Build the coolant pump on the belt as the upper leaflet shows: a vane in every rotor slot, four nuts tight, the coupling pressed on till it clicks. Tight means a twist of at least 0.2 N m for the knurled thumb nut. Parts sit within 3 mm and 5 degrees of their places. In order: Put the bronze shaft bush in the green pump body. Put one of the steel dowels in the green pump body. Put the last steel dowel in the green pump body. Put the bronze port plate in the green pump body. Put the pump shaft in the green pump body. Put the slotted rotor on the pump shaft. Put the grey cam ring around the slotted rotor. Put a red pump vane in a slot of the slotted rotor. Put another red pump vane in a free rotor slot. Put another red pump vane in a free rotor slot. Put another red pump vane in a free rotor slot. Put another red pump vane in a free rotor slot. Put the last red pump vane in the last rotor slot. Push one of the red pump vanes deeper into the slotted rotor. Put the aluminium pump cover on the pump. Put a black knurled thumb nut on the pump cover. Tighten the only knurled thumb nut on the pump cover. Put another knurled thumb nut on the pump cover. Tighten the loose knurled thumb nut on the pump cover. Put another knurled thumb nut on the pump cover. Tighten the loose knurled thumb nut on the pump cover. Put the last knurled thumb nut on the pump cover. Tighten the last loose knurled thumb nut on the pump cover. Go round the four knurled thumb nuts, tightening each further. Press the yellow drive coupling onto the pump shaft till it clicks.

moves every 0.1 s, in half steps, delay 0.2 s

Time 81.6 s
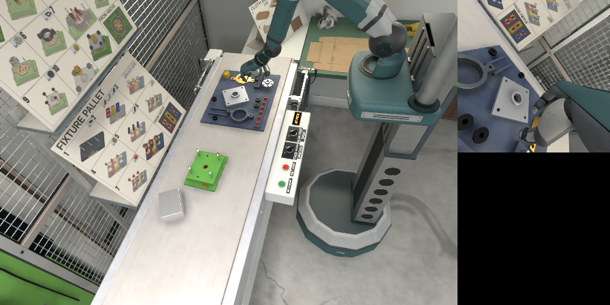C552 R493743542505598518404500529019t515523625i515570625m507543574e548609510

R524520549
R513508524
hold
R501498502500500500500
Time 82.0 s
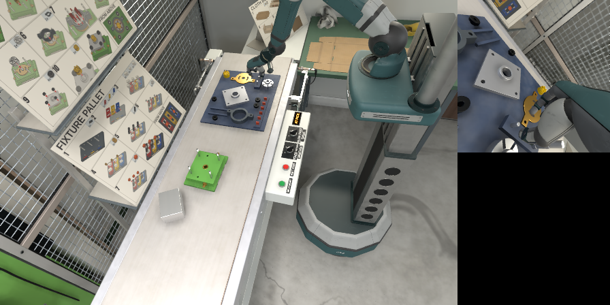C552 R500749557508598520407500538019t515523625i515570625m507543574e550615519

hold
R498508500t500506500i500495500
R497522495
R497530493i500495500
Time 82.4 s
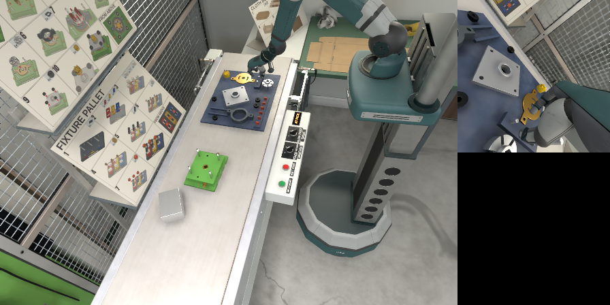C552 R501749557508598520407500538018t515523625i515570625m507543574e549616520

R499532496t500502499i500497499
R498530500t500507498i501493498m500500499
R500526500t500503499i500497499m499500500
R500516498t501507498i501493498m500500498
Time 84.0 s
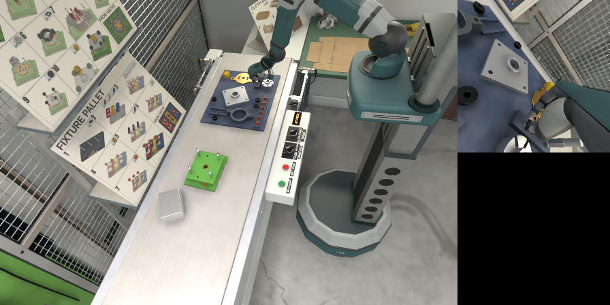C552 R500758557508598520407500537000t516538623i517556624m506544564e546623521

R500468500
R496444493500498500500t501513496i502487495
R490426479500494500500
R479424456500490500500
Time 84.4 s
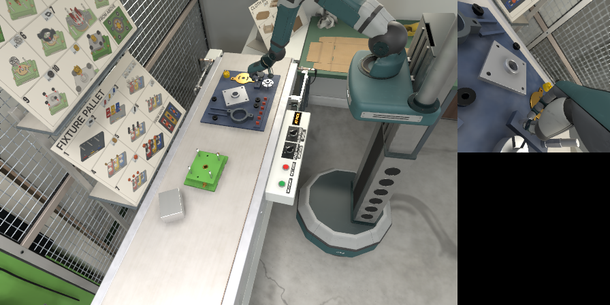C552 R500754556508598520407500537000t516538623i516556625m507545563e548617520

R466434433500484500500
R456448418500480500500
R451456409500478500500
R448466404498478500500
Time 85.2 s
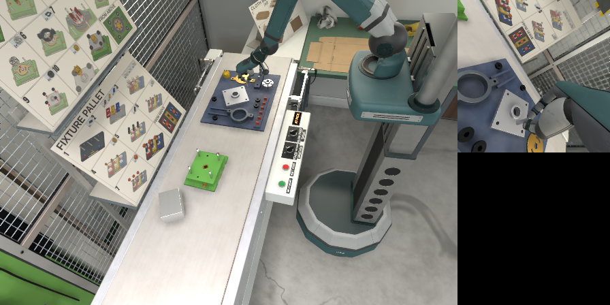C552 R485733527503598522401500513000t515538624i516556625m507545563e548602498

R448500396498478500500
R446500395500478500500
R446500395500478500500
R446500395500478502500
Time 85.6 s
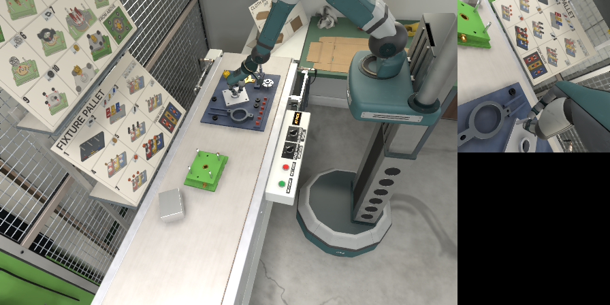C552 R474732506499598522400500496000t515538624i516556625m507545563e544603488

R446500395500478502500
R448500396500480500500
R448502396498480500500
R448502396500482500500
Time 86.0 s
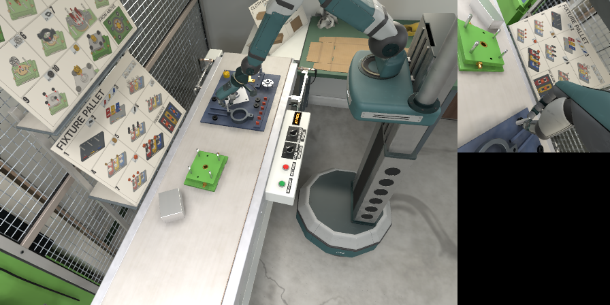C552 R463732486496598522402500480000t515538624i516556625m507545563e540606478

R448504398500482502500
R448506398500482502500
R450512398500482500500
R453522403500484500500
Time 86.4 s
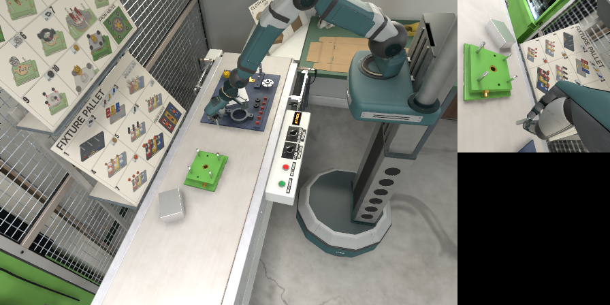C552 R452733465493598521406500467000t515538624i516556625m507545563e536612469

R457540412500486502500
R470554435
R487560468498496501500
R498548491
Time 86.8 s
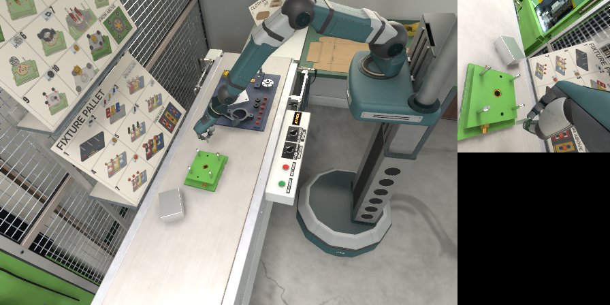C552 R442739446491598520410500457000t515538624i516556625m507545563e530624461

R502524500t502513495
R500506500
hold
R500500500500500500500
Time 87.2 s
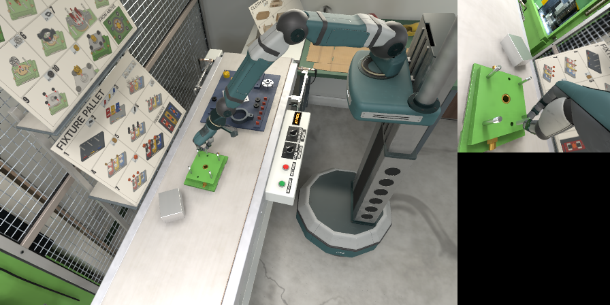C552 R441747444490598519410500456000t515538624i516556625m507545563e529629460

R500506500
R500516500
R500522500
R498518501
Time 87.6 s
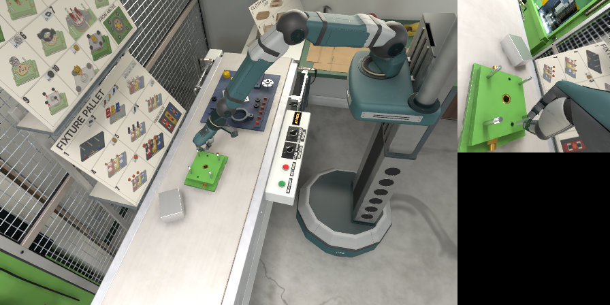C552 R441747444490598519410500456000t516538624i516556625m507545563e528630460

R500514502
R500508500
R500504500
R500502500
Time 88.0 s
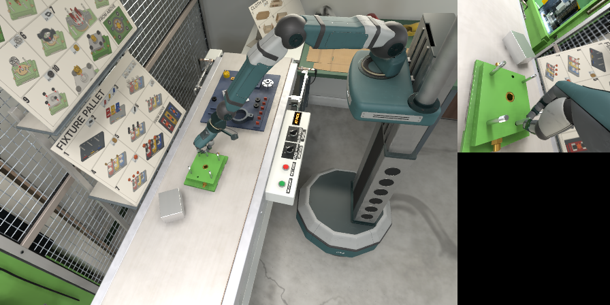C552 R441751444490598519410500456000t516538624i516556625m507545563e527633460

hold
hold
R500504500
R500508500
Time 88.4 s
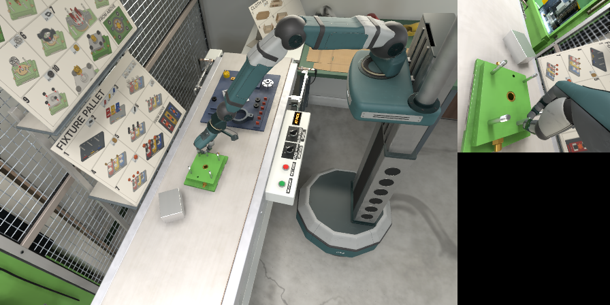C552 R441752444490598519410500456000t516538624i516556625m507545563e527633460

hold
hold
hold
Rt501507498i501493498
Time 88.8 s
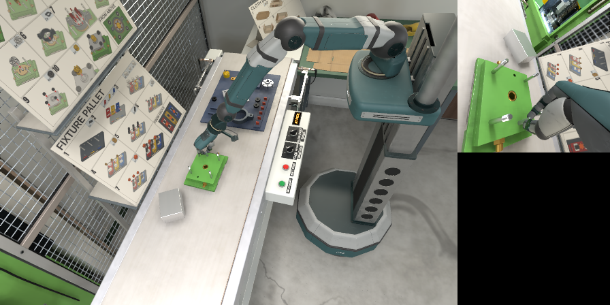C552 R441753444490598519410500456000t516538624i516556625m507545563e527634460

Rt499500500i500499500
Rt500498500i500502500
Rt500496500i500504500
hold
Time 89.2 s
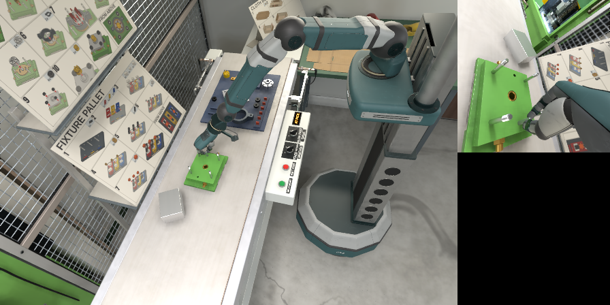C552 R441753444490598519410500456000t515537624i516557625m507545563e527634460

Rt500497500
Rt500497500i499502500m500500502
Rt500497500i499502500m500499507
Ri499502500m500499505
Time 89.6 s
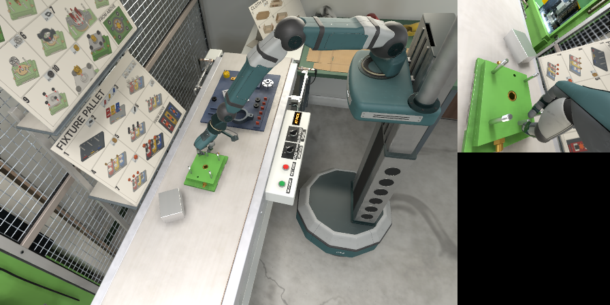C552 R441753444490598519410500456004t515533624i516561625m507545563e527634460

Rm500498505
R500494500i500501500m500498504
R500482500m500499504
R502466500
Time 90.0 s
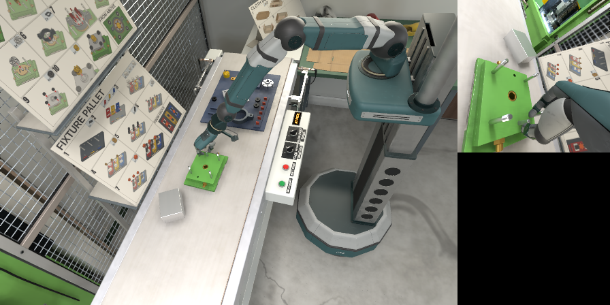C552 R441753444490598519410500456006t515531624i515563625m507542570e527634460

R502446500t500499500
R510442519500502500500m500501501
R527454553500508500500m500501501
R542470584500514500500m500501501
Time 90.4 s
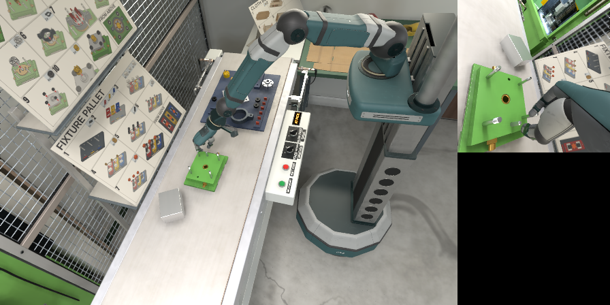C552 R442743445490598520410500457007t515531624i515564625m507542572e530626461

R547478597500516500500m499501501
R550484602500518498500m499501501
R552488602500518498500
R552492604500518498500
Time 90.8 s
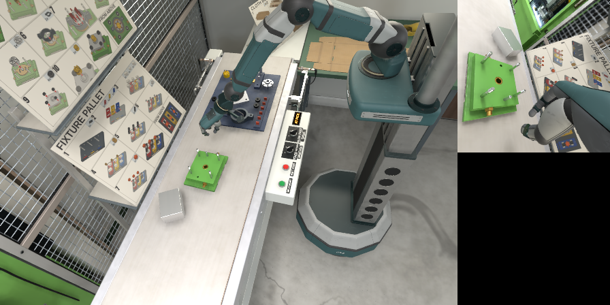C552 R451738463492598520406499467008t515530624i515563625m506543573e534615469

R551496606500520498500
R551498606500520500500
R551498606500520500500
R551500606500522498500
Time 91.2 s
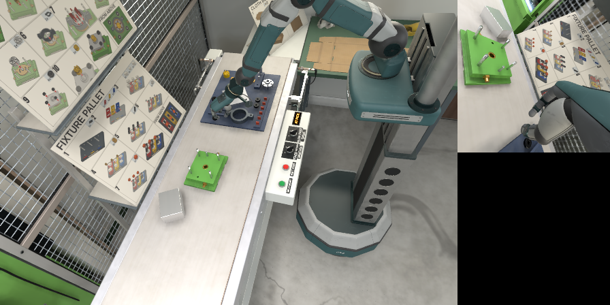C552 R462737484495598521402499480008t515530624i515564625m506543574e538610479

R551500606500522498500
R551502606500522500500
R553500607502522500500
R553500607502522500500
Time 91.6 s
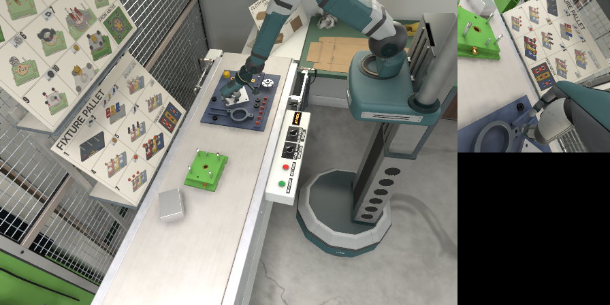C552 R472737505499598521400500496008t515530624i515564625m506543574e541607490

R553500607500524498500
R553500607500524498500
R553500607500524500500
R553500607500524500500
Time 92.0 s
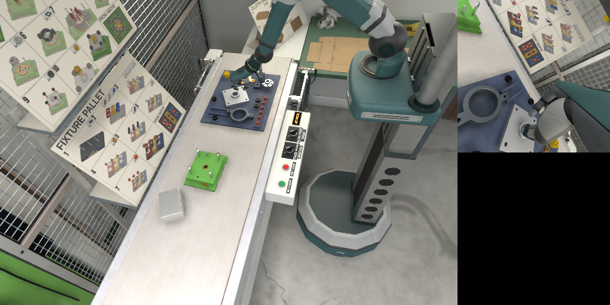C552 R483737526503598521401500513008t515530624i515564625m506543574e546605500

R553500607500524500500
R553500607500524500500
R555502607500524500500
R553514601500522500500
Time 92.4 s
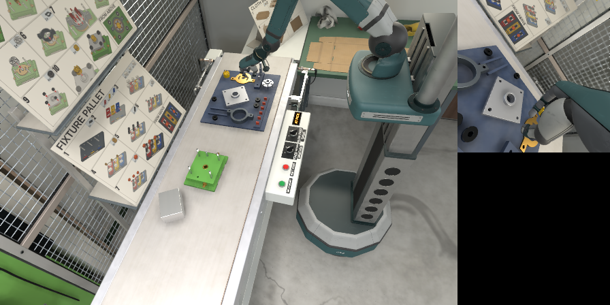C552 R492737545506598520404500528008t515530624i515564625m506543574e550605508

R547534591502520500500
R534550565502514500500
R519560533
R506548510
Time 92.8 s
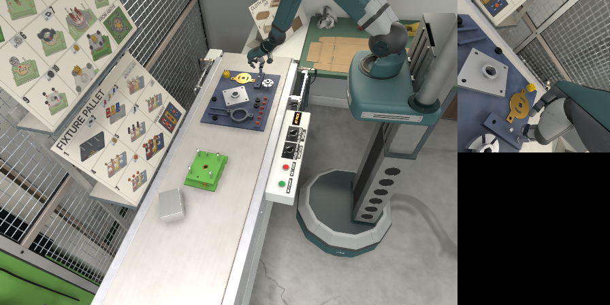C552 R502742564509598519409500543008t515530624i515564625m506543574e554609519

R501524502
hold
hold
hold
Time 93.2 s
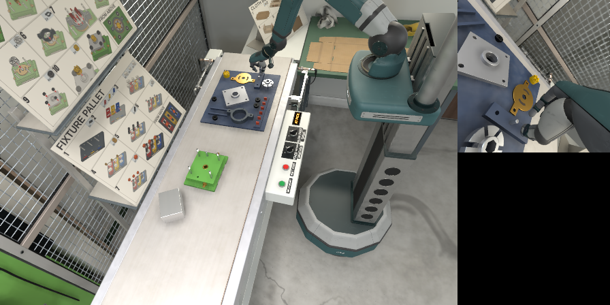C552 R503749567509598520410500544008t515530624i515564625m506543574e552616524

R499514496
R497528493500498500500
R497534495
R497530497
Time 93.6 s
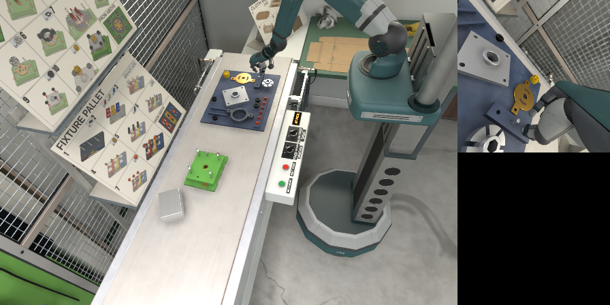C552 R503751566509598520410500544008t515530624i515564625m506543574e552617524

R499526498
R500522498
R500512500
hold
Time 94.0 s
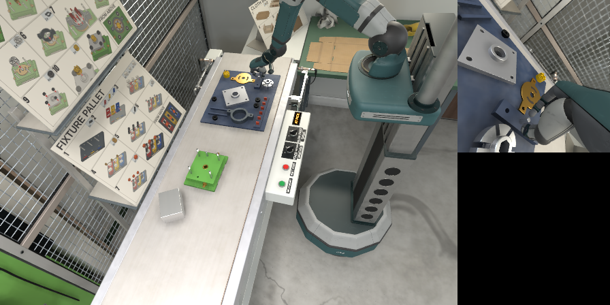C552 R503758566509598520410500543008t515530624i515564625m506543574e549623525

hold
Rt500503500i500496500
hold
Ri500496500
Rt500503501i501496500
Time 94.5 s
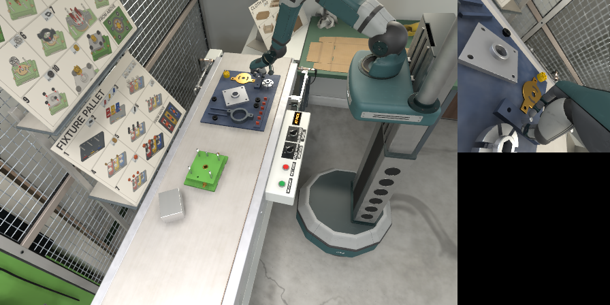C552 R503758566509598520410499543005t515532624i516561625m506544574e549624526

Ri501496500
Rt500503500i501496500
Rt500505500i500496500
Rt500505500i500495500
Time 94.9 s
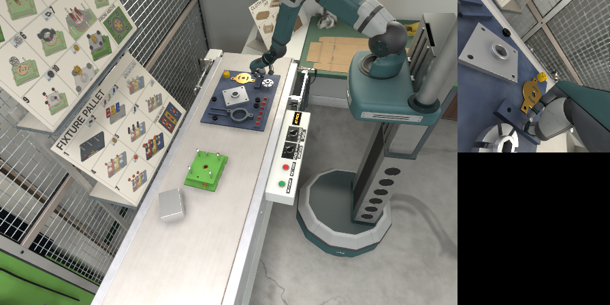C552 R503758566509598520410499543000t515535625i517557625m506544574e549624526

Rt500503499i500497499
Rt501508497i502491496m501500498
Rt502514494i503486493m501500497
Rt502515494i503485494
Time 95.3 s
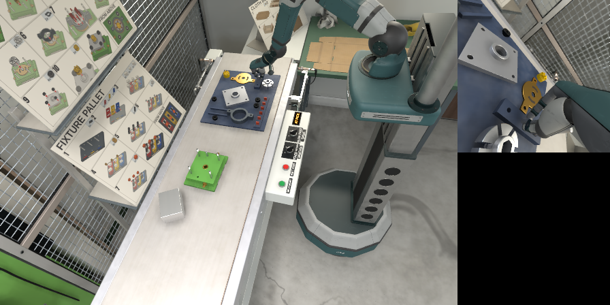C552 R503758566509598520410499543000t515536625i516555626m506544574e549624526

Rt502515494m500500497
Rm500500497
Ri501485494m500500497
Rt502513495m500500497
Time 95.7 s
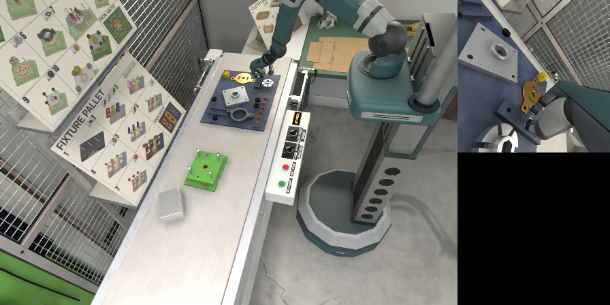C552 R503758566509598520410499543000t515538624i519555625m507544570e549624526

hold
R500496500m500500497
R500478500
R500454500m500500497
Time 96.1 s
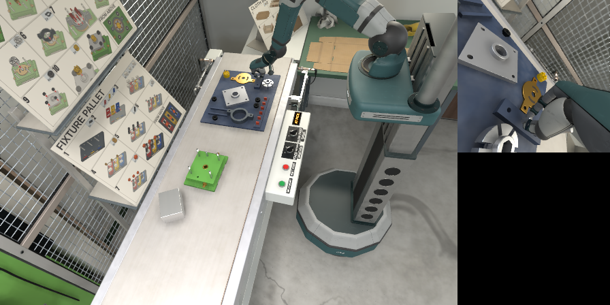C552 R503758566509598520410499543000t515538624i518555625m507544566e549624526

R500430500
R501418496
R493408484498496500500m500501499
R483410465499492498500
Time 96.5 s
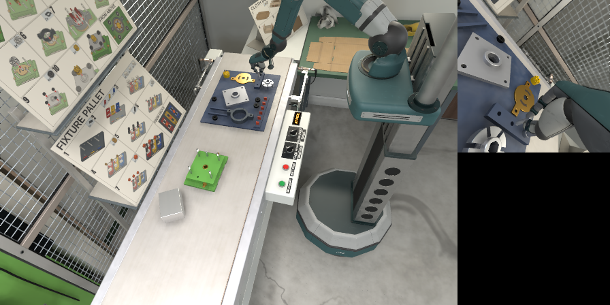C552 R503746565509598520410499543000t515538624i518555625m507544564e553613522

R471434438500486498500
R460466415500480500500
R453488401500478500500
R450496398498478500500
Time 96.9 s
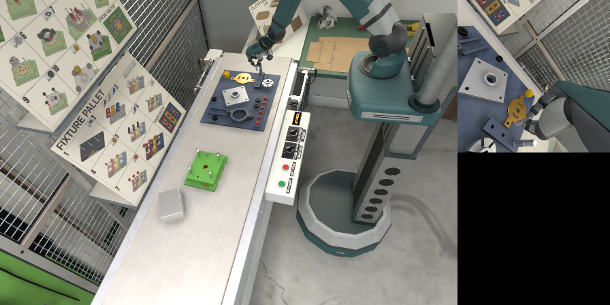C552 R498732554507598521406500534000t515538624i518555625m507545563e556602512

R450500396498476500500
R450500396500476500500t503514496
R449500394500476500500
R449500394500476500500
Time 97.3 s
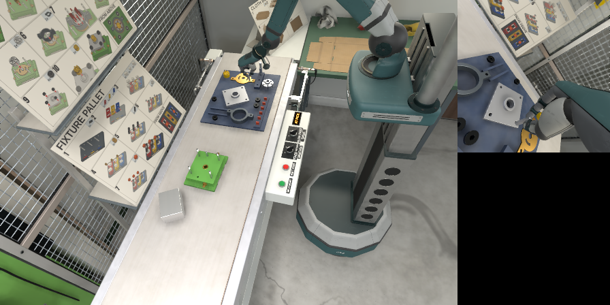C552 R488731533504598522402500518000t515538624i518555625m507545563e551601502

R449500394500476500500
R451500394500476502500
R451502392498478501500
R453502393498478500500
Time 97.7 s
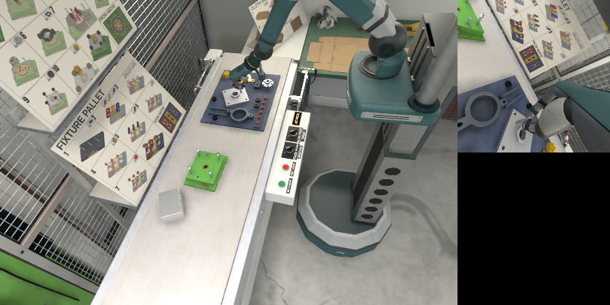C552 R479731515501597522400500503000t516538624i518555625m507545563e547601495

R451500394500478500500
R451498394500478500500
R453500395500478500500
R451500392500478502500t503512496i500487495
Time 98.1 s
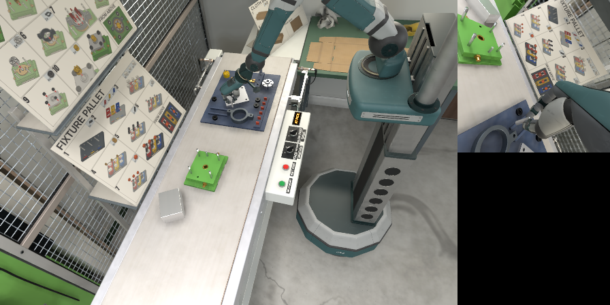C552 R468731491497598522401500485000t516538624i518555625m507545563e542604482

R451500394500480502500t503513495i500485494
R453498395498482500500t503514495i501485494
R453498395498482500500
R453500395500482500500t501511496i502487495
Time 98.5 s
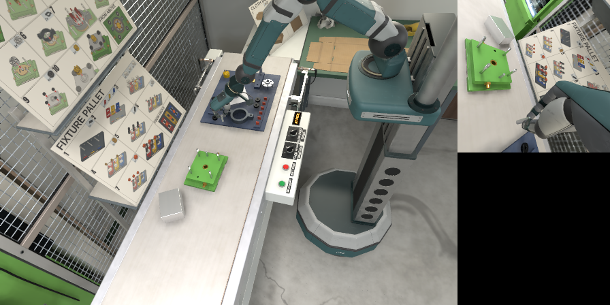C552 R459732473494598521404500472000t517538624i516555625m507545563e539607475

R453500395500482502500t501513495i503486494
R453502395500482502500t501514495i503485494
R453504395500484502500
R452508396500484500500
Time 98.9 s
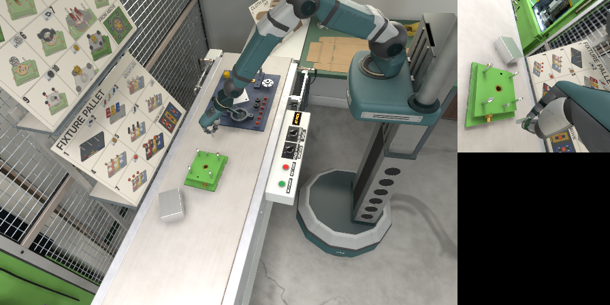C552 R447732449491598520409500458000t518538624i517554625m507545563e535614463

R454510397500486500500
R456516399500486502500
R460534408500488502500
R467552422500490502500
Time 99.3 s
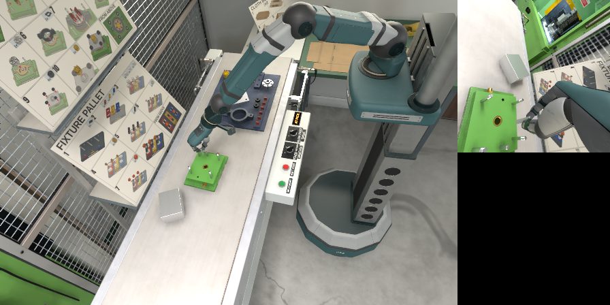C552 R437734428489598519414501448000t518538624i517555625m507545563e531625454

R480560454
R492558482t500514495
R500536498
Rt499509497i501489496
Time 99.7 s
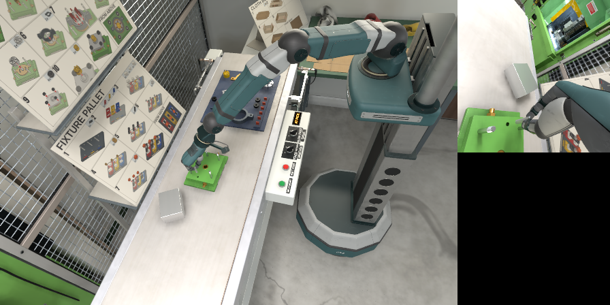C552 R432744418488598518417501444000t518538624i517555625m507545563e529638449

Rt499505498i500493497
hold
R500502500500500500500
R498512501i501494498
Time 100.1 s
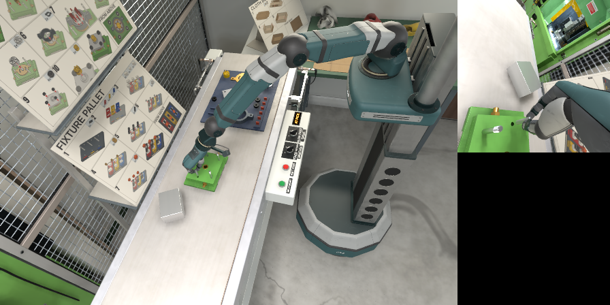C552 R433747417488598518417500444000t516536624i516554625m507545563e528641448

R497522503
R497522503
R500514502
R500510502
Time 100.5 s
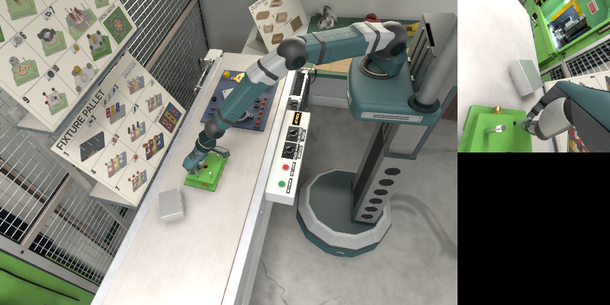C552 R432750418488598518417500445000t516537624i516555625m507545563e527645448

R500508502
hold
hold
hold
